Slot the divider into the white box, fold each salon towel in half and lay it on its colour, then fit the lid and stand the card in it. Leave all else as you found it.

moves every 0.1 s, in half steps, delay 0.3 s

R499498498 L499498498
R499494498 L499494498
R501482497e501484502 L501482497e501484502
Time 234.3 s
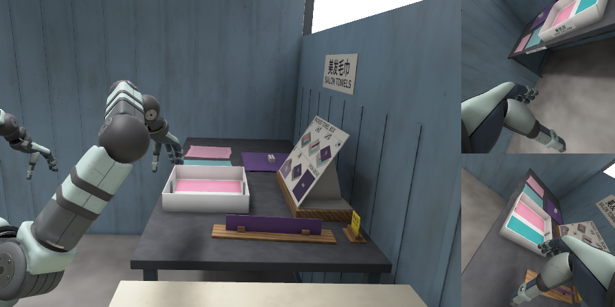C516 R450578496500600501542499591081t513490603i518589604m503590605r489590602e446540409 L341599532500600500458500409081t513510603i518411604m503411605r489410602e271550482

R501466497e501466502 L501466497e501466502
R499454496e499456503 L501452497e503454501
R498446497e495454503 L499444498e503452498
R499448498e495454503 L499448498e504454499
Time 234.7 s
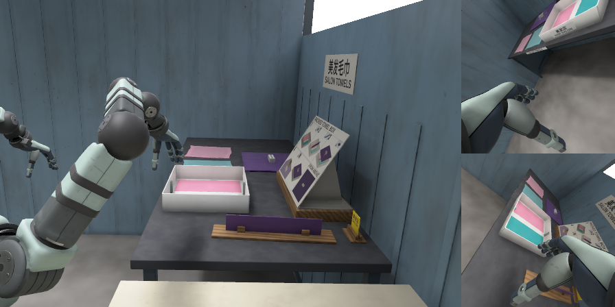C516 R450575497500600501541500591081t513490603i518589604m503590605r489590602e446538409 L341596532500600500458500409081t513510603i518411604m503411605r489410602e271549482

R501454497e498458504 L499456498e503458501
R501462497e502462503 L501462497e501462502
R499462498e502462503 L501460497e501462502
R499460498e499460503 L501460497e501460502
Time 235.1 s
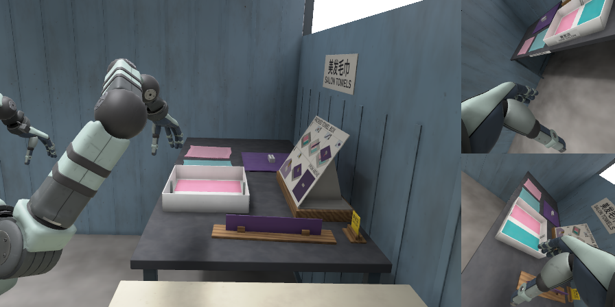C516 R450565496500600501542500591081t513490603i518589604m503590605r489590602e445528409 L341585532500600500458500409081t513510603i518411604m503411605r489410602e271539482

R501466497e504462502 L499466498e501462504
R501480497e508474502 L499480498e499474506
hold
hold
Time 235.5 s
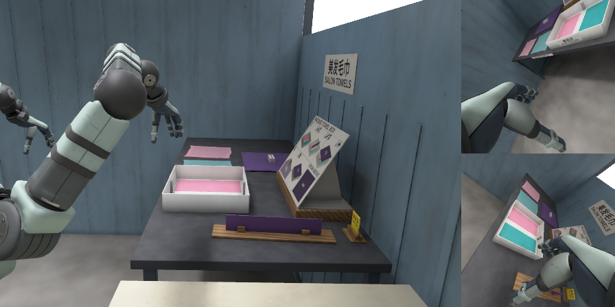C516 R450556496500600501541500591081t513490603i518589604m503590605r489590602e445520409 L341577532500600500458500409081t513510603i518411604m503411605r489410602e271530482

hold
hold
hold
hold
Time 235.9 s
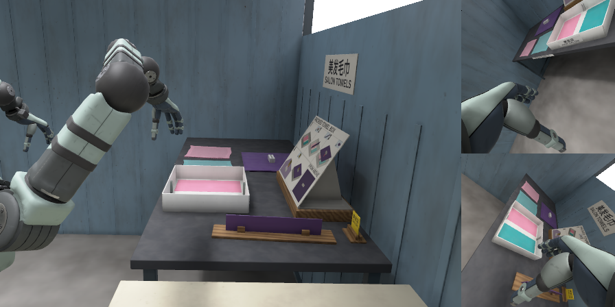C516 R450555496500600501542500591081t513490603i518589604m503590605r489590602e446516409 L341576532500600500458500409081t513510603i518411604m503411605r489410602e271527482

Ri501500500r500491501
Rm501500500r500464495
Ri502500500m502500500r502446473
Rr502455456
hold
Rr501495479
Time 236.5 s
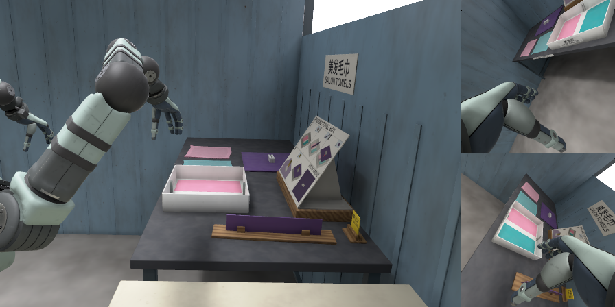C516 R450555496500600501541500591081t513490603i518589604m503590605r489579603e446516409 L341576532500600500458500409081t513510603i518411604m503411605r489410602e271527482

hold
Rr500500495
Lm500501500
Li498500500m500516499r500509501
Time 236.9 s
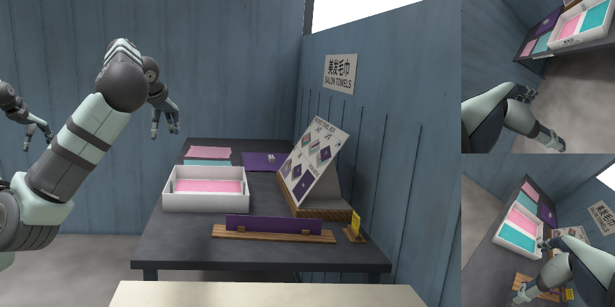C516 R450555496500600501541500591081t513490603i520589604m505590605r491534560e446516409 L341576532500600500458500409081t513510603i518411604m503411605r489410602e271527482

Li497500500m500537488r500536496
Li496500500m501548468r502554473
Li497500500m502538463r502546457
Li498500500m502518471r502524461
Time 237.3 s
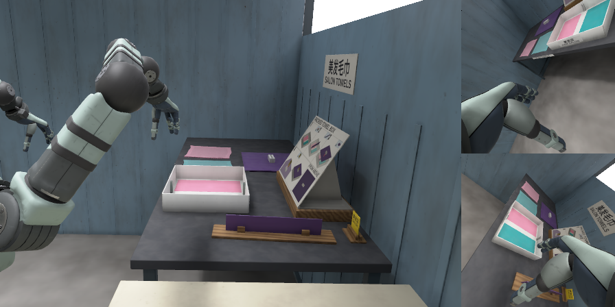C516 R450555496500600501541500591081t513489603i520589604m505590605r491534556e446516409 L341576532500600500458500409081t513510603i517411604m503414605r489411602e271527482

Lm501505487
Lm500502494r500501493
Ri500499501 Lm500500496r500499495
R503506501502494499500t500504501i500494501m500496500 L499502496500504500500t500497501i500504501
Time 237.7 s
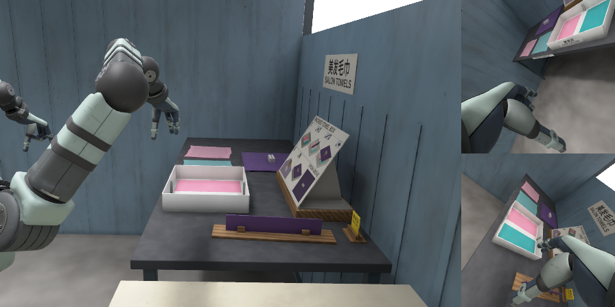C516 R450555496500600501541500591081t513489603i520589604m505590605r491534555e446516409 L341576532500600500458500409061t513510603i513411604m505463570r491467565e271527482

R509518506502486499500t500507501i500490501m500493500 L499504496500510500500t500493501i500507501
R519536514503474498500t500510501i500489500m500490500 L497510495500518500500t500490501i500510501
R530554521507462496500t500511500m500489500 L496516493500526500500t500489500
R535564525507454496500t500511500i500494499m500489500 L496520493500532500500t500495500i500506500
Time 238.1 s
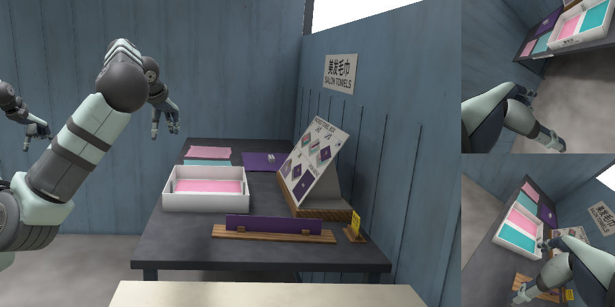C516 R450555497500600501540499592081t513490603i520587605m505589605r491534555e447517408 L341576532500600500457500410060t513510603i513412604m505464563r491467557e271527482

R536566526507452496500t500511500i500493500m500488500 L496520491500534500500t500496500i500504500
R535566527508452495500t500511500i500490500m500488500 L496522491500534500500t500495500i500506500m500500499
R534566526508450495500t500506500i500489500m500490500 L495520492502534499500t500487500i500512500m500500497r500500498
R535566525508450495500t500505500i500495500m500495500 L495520492502534499500t500498500i500503500m500500499r501500500
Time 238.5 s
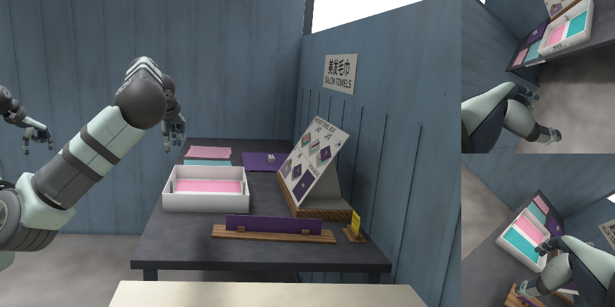C516 R456566501502600504515495599061t513503604i520575605m505576605r491534555e456525408 L341579531500600500442500419043t513499604i513422605m505463563r491466556e266532483

R536566526508452495500t500503500i500496500m500497500 L495520492500534500500t500502500i500497500m500500501
R536566526506452494500t500504500 L496520493500532500500r500500501
R535566527506450494500t500501500i500499500 L496520493500532500500m500500501
R535566527508452495500t500508499i500495499m500495499r500500499 L495522492500534500500
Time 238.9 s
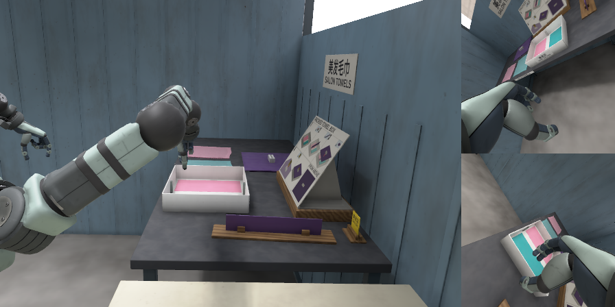C516 R464581508504599511478490597040t513512604i520564605m505564605r491534555e463535410 L340584529500600501423500436031t513491605i513432605m505463561r491466555e260538483

R535566525508452495500t500501500i500499500m500499500r500501500 L495520492500534500500
R530554521507460496500t500505500i500498500m500498500r500501500 L496516493500528500500
R520540516505470497500t500498500i500502500m500502500r500500501 L497512495500520500500
R510520508503484498500 L497506495499512498500
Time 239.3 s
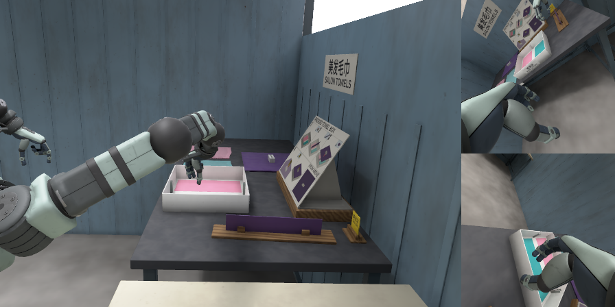C516 R472595514503599517445488582035t513515604i520562605m505563605r491534555e465543420 L339589528500600501409500457039t513496605i513425605m505463562r492466556e258543484

R503506501502494499500
L498498497500500500500
hold
hold
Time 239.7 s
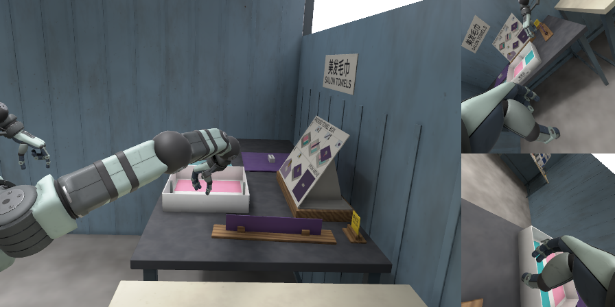C516 R477605518501598521427487567033t513517604i520562605m505562605r491534556e463551430 L338592527500600500404500473039t513496605i513425605m505463562r491466556e257545485

hold
hold
R499498496 L499498496
hold
hold
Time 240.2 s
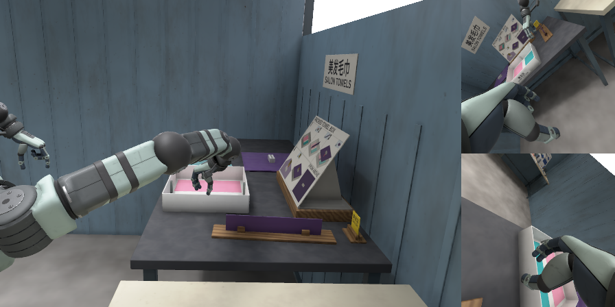C516 R477605518501598521427487567034t513516604i520562605m505563605r491534556e463552430 L338592527500600500404500473039t513496605i513425605m505463562r491466556e257545485

hold
hold
B502503496
B507508490
R497498499 B512513484
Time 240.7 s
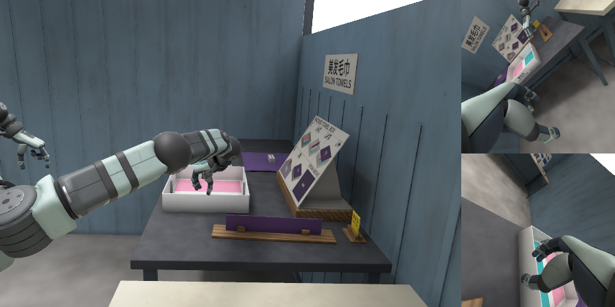C516 R477605518501598521427487567034t513516604i520562605m505563605r491534556e463551430 L338591527500600500404500473039t513496605i513425605m505463562r491466556e257545485

B516518478
B520523471
B524527465
B528531460
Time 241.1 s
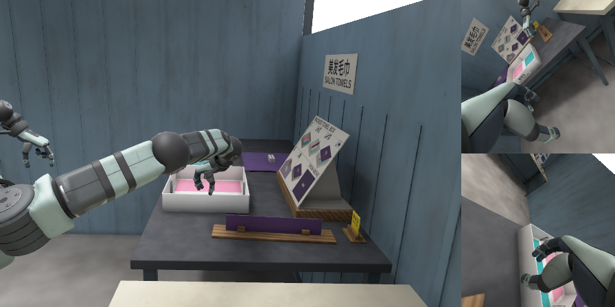C516 R479605518502598521429487569034t513516604i520562605m505563605r491534556e462552431 L341591532500600500403500476039t513496605i513425605m505463562r491466556e258545491

B532535455
B536539450
B539542446
B542544442
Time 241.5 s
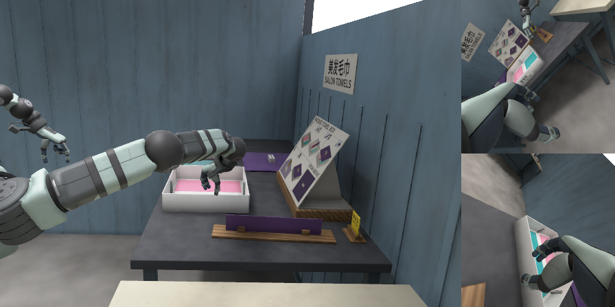C516 R485604518504598521437487576034t513516604i520562605m505563605r491534556e459552433 L349591547500600500401500487039t513496605i513425605m505463562r491466556e262545513

B545547438
B547549435
B548550433
B549551432
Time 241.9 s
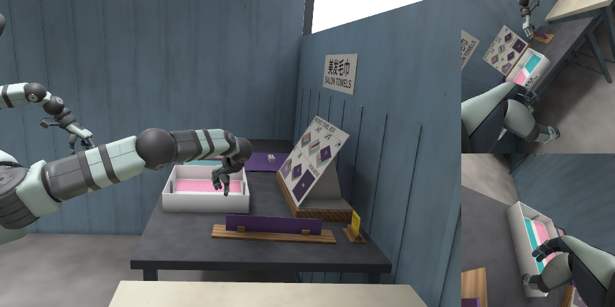C516 R493604517508598520451487586034t513516604i520562605m505563605r491534556e454552437 L365591569500600500400500504039t513496605i513425605m505463562r491466556e273545548

B550553431
B551553430
B551553430
B550552431
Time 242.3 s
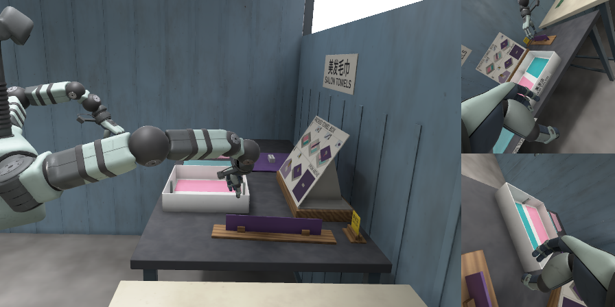C516 R504605514512598518469487594034t513516604i520562605m505563605r491534556e449551443 L388591590500600500403500524039t513496605i513425605m505463562r491466556e294545589

B549551433
B547549435
B545548437
B543545440
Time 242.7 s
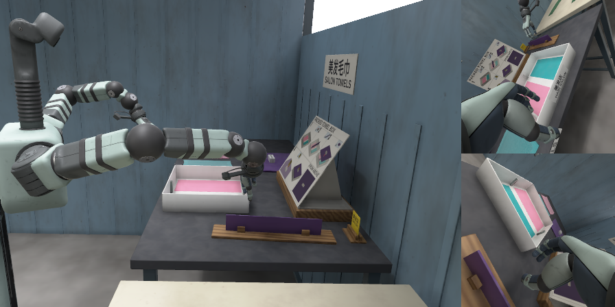C516 R514605509515598515489487599034t513516604i520562605m505563605r491534556e446551451 L417592608500600500410500544039t513496605i513425605m505463562r491466556e324545626

B540543444
B537540449
B533537453
B530532458
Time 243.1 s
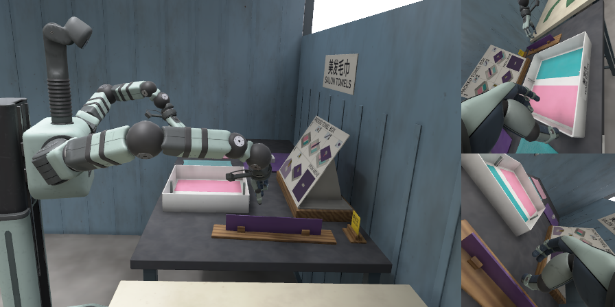C516 R522604502518598512508487599034t513516604i520562605m505563605r491534556e444551458 L444592617500600500420500560039t513496605i513425605m505463562r491466556e357545653

B526528463
B522524469
B517520475
B513515481
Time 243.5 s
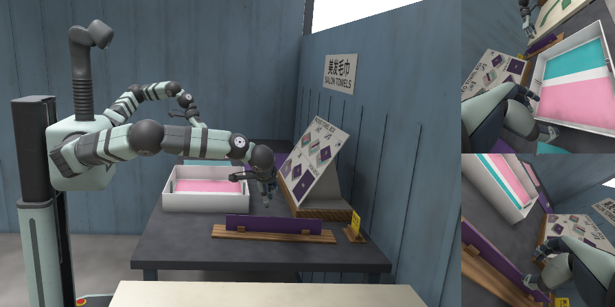C516 R527604497519598509521487597034t513516604i520562605m505563605r491534556e443551464 L466592622500600500429500570039t513496605i513425605m505463562r491466556e386545669

B508510487
B504505494
hold
hold
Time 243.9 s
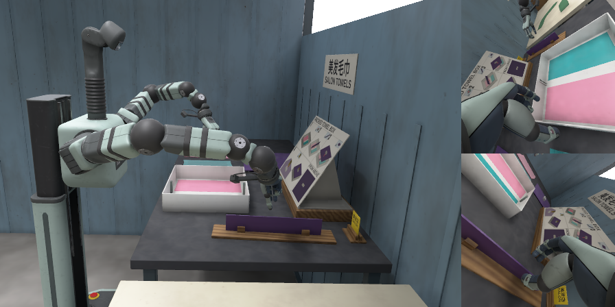C516 R529605493520598508529487595034t513516604i520562605m505563605r491534556e443551467 L478592622500600500434500575039t513496605i513425605m505463562r491466556e404545677

hold
hold
hold
hold
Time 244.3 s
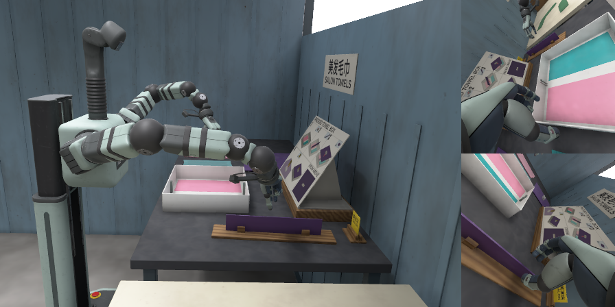C516 R529604493520598508529487595034t513516604i520562605m505563605r491534556e443551467 L478591622500600500434500575039t513496605i513425605m505463562r491466556e405545677

hold
R503508512501486497500
R512520526499472496500t500504500i500497500m500496500
R515528531498466494500t500505500i500496500
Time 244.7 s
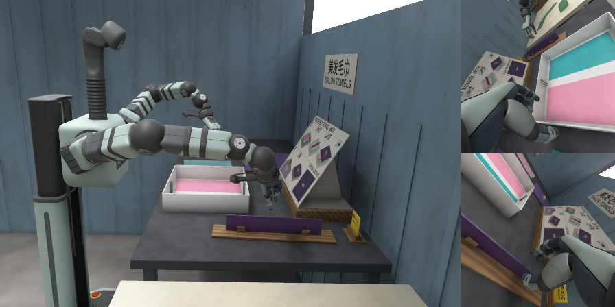C516 R529605493520598508529487595034t513516604i520562605m505563605r491534556e444551468 L478592622500600500434500575039t513496605i513425605m505463562r491466556e405545677

R510534527498470494500m500496500
R504552517499482496500t500504500i500496500m500497500
R500568507t500507499m500496499r500500499
R497568502t500499500i500500501m500499500
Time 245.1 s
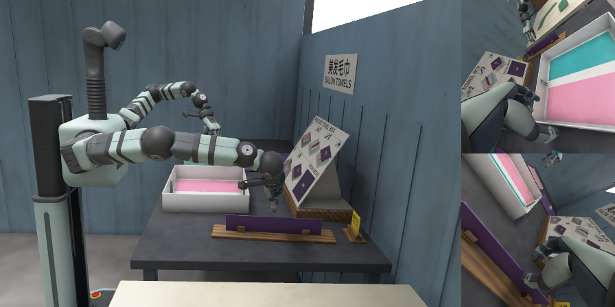C516 R532609498521597511509487599028t513519604i520560605m505559605r491534556e449557474 L478592622500600500434500575039t513496605i513425605m505463562r491466556e405545677

R496556501500500500500t500502500i500499500m500499500
R497530499t501512496i499493498m500494498r500500498
R497510499t500499501i500499500m500500501r500500501
Rm500501501r500500501
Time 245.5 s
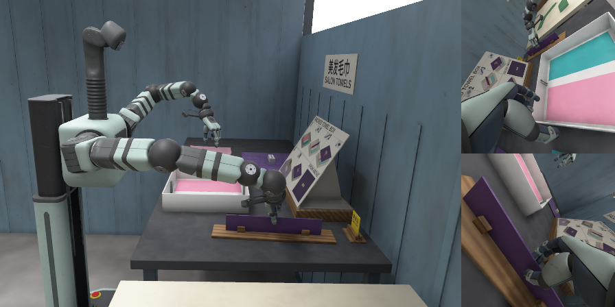C516 R532623500521597512504487599021t513523604i520557605m505556605r491534555e453566477 L478591622500600500434500575039t513496605i513425605m505463562r491466556e405545677

hold
hold
Rt500499500
R496496501
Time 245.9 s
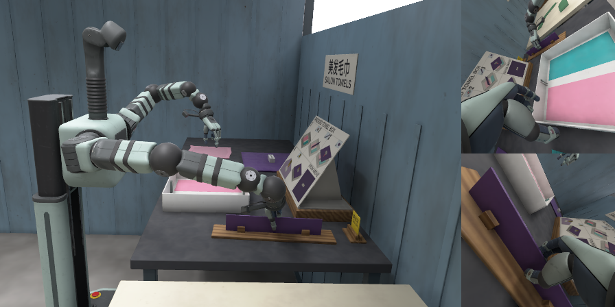C516 R533626500521597512504487599019t513524604i519556605m505556605r491534555e453569478 L478591622500600500434500575039t513496605i513425605m505463562r491466556e405545677

hold
R494498499
hold
hold
hold
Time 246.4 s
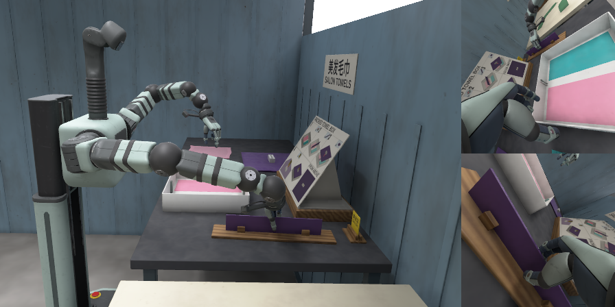C516 R533626500521597512504487599022t513522605i520556605m505556605r491534556e453568477 L478591622500600500434500575039t513496605i513425605m505463562r491466556e405545677

Rt500504500i500496500m500496500
Rt500506500i500495500m500495500
Ri500494500m500495500
Rt500505500i500494500m500495500
Rt500505500i500494500m500495500
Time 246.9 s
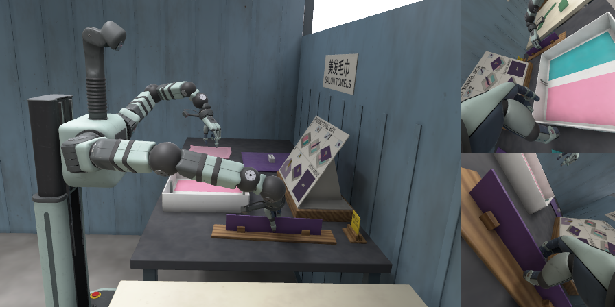C516 R532626500521597512504487599019t513523605i520555606m505555605r491534556e453568477 L478591622500600500434500575039t513496605i513425605m505463562r491466556e405545677

Rt500505500i500494500m500495500
Rt500505500i500494500m500494500
Rt500505500i500495500m500494500
R496484501t500507497i499496498m500497498
